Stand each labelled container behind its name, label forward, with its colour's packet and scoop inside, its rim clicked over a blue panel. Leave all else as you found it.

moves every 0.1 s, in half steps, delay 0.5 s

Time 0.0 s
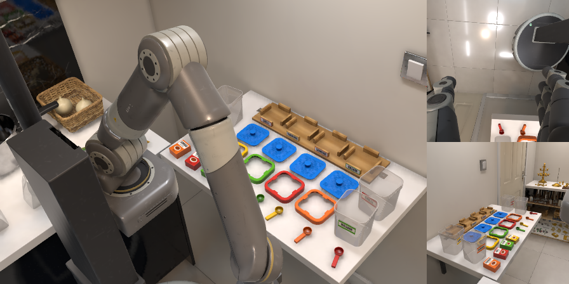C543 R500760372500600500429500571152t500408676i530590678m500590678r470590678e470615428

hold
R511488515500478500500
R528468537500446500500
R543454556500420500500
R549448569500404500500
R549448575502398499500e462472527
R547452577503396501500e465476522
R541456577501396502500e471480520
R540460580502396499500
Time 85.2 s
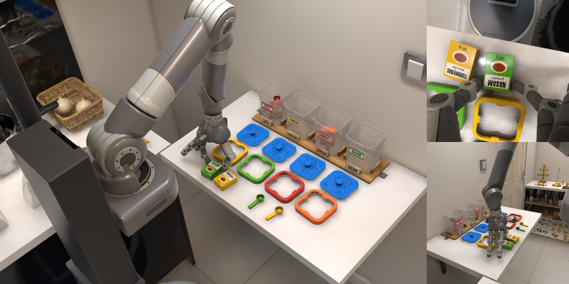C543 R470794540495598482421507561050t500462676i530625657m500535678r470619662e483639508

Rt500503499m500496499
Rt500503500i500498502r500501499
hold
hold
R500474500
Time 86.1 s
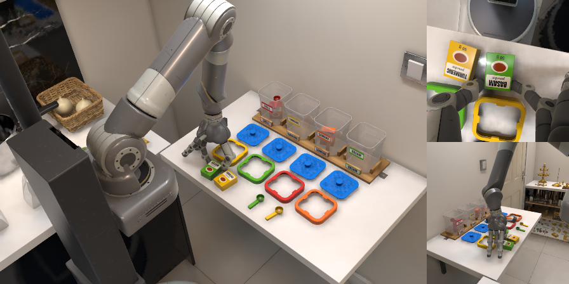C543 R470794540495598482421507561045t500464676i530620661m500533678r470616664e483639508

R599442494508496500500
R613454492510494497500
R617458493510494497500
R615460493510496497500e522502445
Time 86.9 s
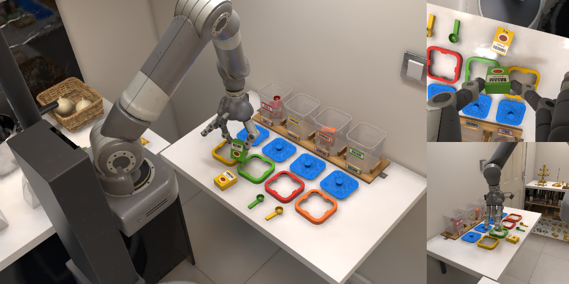C543 R497767538498599490418504557045t500465676i530620661m500533678r470616664e483623483

R615464493510494497500
R617466491510496497500
R617464491510496497500
R615464493510494497500
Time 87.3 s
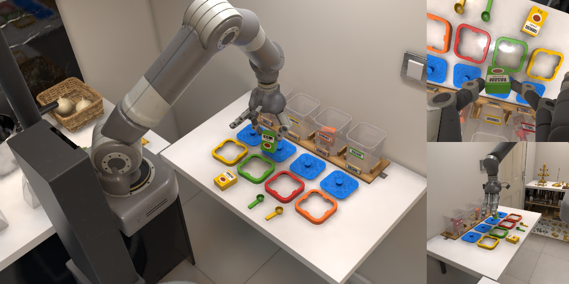C543 R520760536499600496416501554045t500465676i530620661m500533678r470616664e487624475

R614466496509494495500
R615468493511494495500
R617472493511494496500
R615480491510494497500
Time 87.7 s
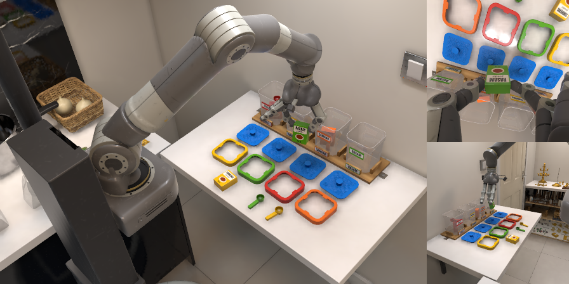C543 R549751534500600504414498550045t500465676i530620661m500533678r470616664e494631466

R607490494510494497500
R580508496508496498500
R551524496
R525518499501500497500
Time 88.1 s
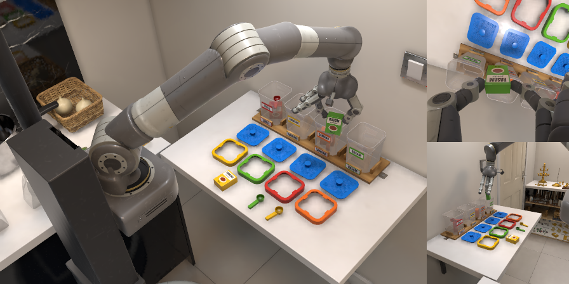C543 R572744533502599511411496546045t500465676i530620661m500533678r470616664e500638465

hold
R500498500501500497500
R500498500
R500502500497500499500
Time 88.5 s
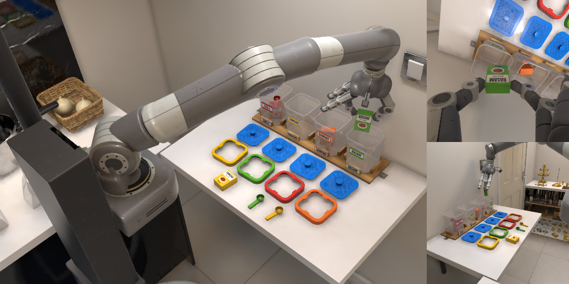C543 R592744532501598517410494542045t500465676i530620661m500533678r470616664e508654468

R501514502482492502500
R499528504466484504500
R500554508473488502500
R499576504487496500500
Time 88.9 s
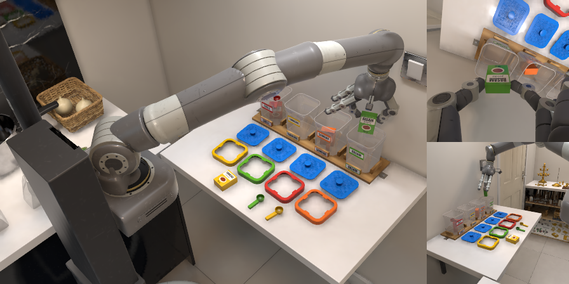C543 R594746531502598518410494542045t500465676i530620661m500533678r470616664e510658470

R501566496
R501542497
R499520503
hold
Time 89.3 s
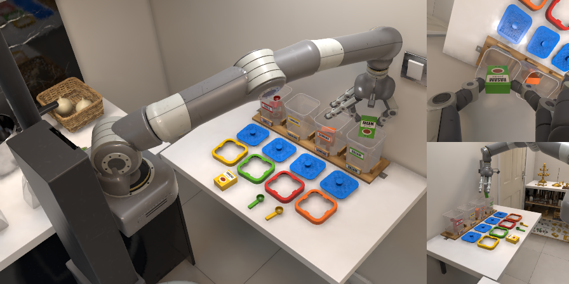C543 R594753532500600502407499536045t500465676i530620661m500533678r470616664e510666482

hold
hold
Ri500499500m500498500r500503498
R500500500t500501500i500499500m500499500r500501499
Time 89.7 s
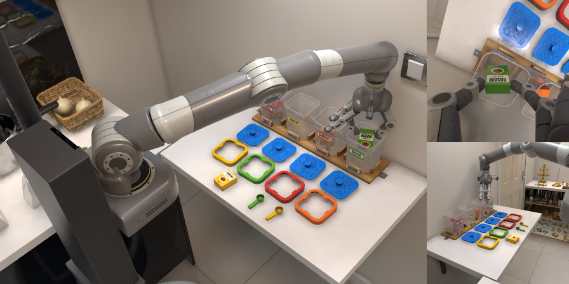C543 R594763532500600500407500536045t500465676i530620661m500533678r470616664e511672483

Rt500499500i500501499m500501500r500500499
Rt500498500m500502500r500499501
Rt500496500m500503500
Rt500497500
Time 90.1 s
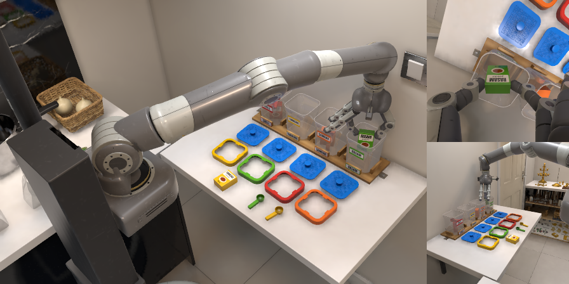C543 R594763532500600500407500536045t500465676i530620661m500533678r470616664e511672483

Ri500506495r500503497
Ri500505496r500506495
Ri500505495
Ri500504496
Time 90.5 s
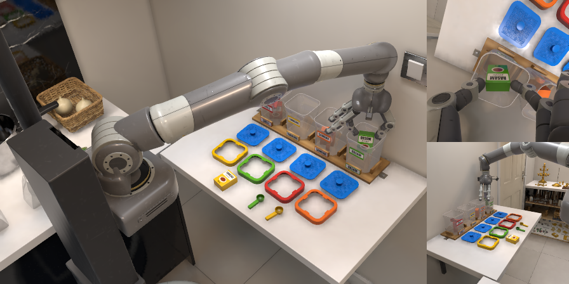C543 R594763532500600500407500536049t500463676i530616664m500535678r470617664e511672483

hold
Ri500505496
hold
R500496500t500504500i500505495m500496500r500502498
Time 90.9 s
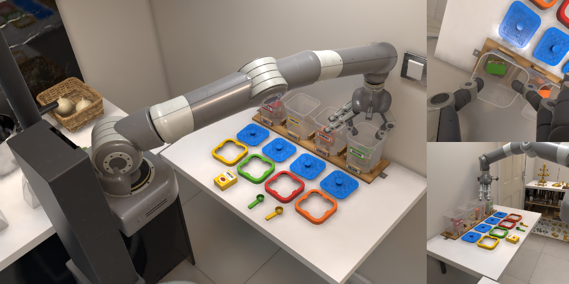C543 R594763532500600500407500536052t500461676i530620661m500536678r470619662e511672483

R498478501t500505500m500495500e499490490
R495458497500502500500t500505500i500503497m500495500
R471464488499510503500t500503499m500495499
R443484480497518503500t500514496i500502498m500479494r500499500
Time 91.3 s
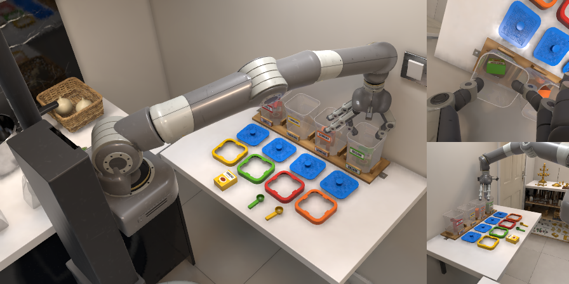C543 R594763532500600500407500536052t500461676i530620661m500536678r470623659e511672483

R431496475497522503500t500504499i500504496m500494499r500502498
R420506471497526503500t500499501i500505496m500504502r500505496
R405518465497530505500i500505496r500503497
R398526463495532506500i500505496r500504496
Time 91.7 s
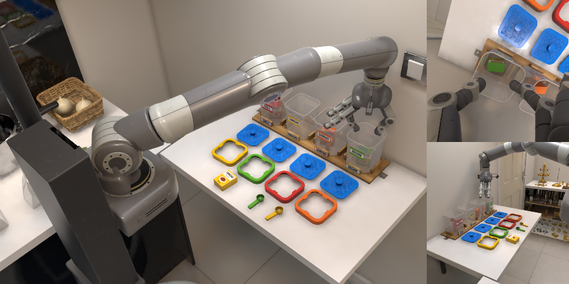C543 R592757531500600500408500539042t500466676i530620661m500531678r470622660e510665480

R393532460495534506500m500503500
R391534461496536508500
R393534460496536508500e476462472
R394534458496534508500i500502498
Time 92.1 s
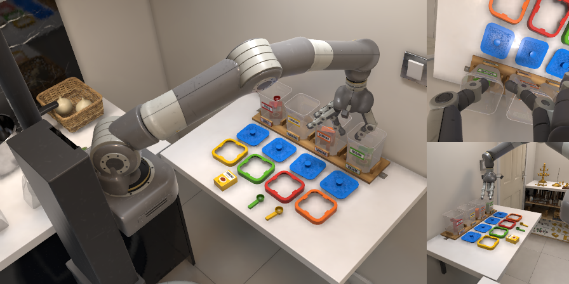C543 R574759524498600497417499556035t500469675i530622660m500527678r470623659e505648470

R393536460499534509500
R393536460499536509500
R393536460498536507500
R398534461498534507500
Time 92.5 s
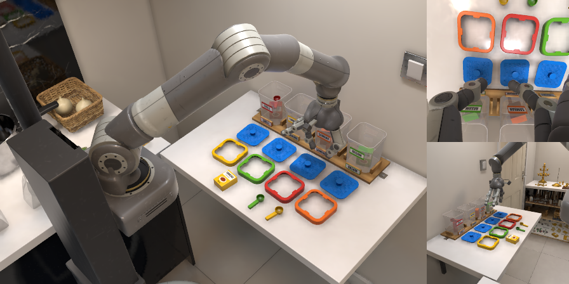C543 R553765517494600496433499574039t500468676i530623659m500530678r470624657e500639465

R400536462499532509500
R419534469500526506500
R443526478499518504500
R469516489499510504500
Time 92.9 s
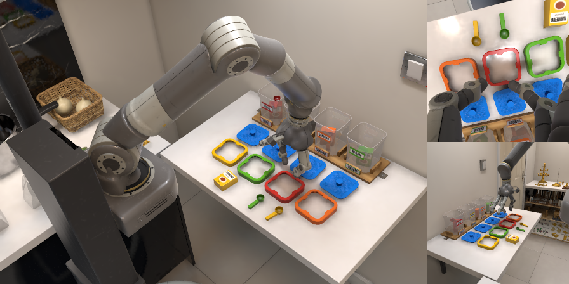C543 R526774507487599497459497591039t500468676i530623659m500530678r470625657e494630460

R489506497501504502500
Ri500503497
hold
hold
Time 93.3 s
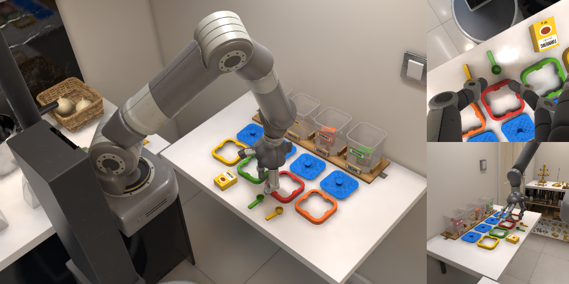C543 R509781500483599499477497597039t500468676i530623659m500530678r470625657e492628459

R500518500
R500542500500502500500
R503550501
R503544501500502500500
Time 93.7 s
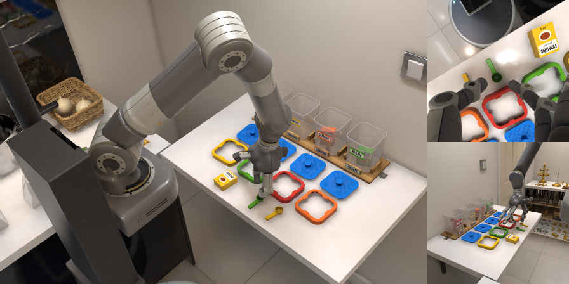C543 R506782500482598500480496598039t500468676i530623659m500530678r470625657e492628459

R499532498
R497520499
R500510500
hold
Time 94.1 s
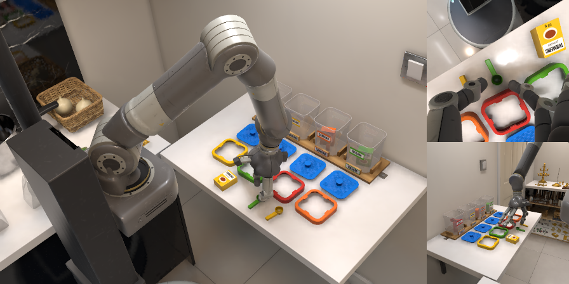C543 R506789500482598500481496598039t500468676i530622659m500530678r470625657e496633461

hold
hold
Rt500505500i500502498m500495500
hold
